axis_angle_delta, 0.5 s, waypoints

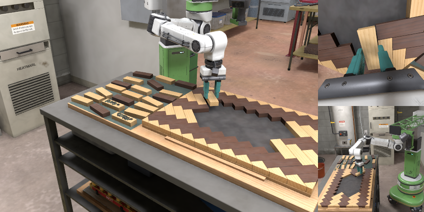R 852 -149 89, 1 0 -100, -17 -99 0, 34. Base. Camera 1894 -658 618, -86 23 -45, 27 96 -2

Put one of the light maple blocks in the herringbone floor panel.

position: -0.1 -0.3 -1.4; rotation: 0.52 0.85 -0.07 0.4; gripper: 2.6
base: 0.0 0.0 0.0
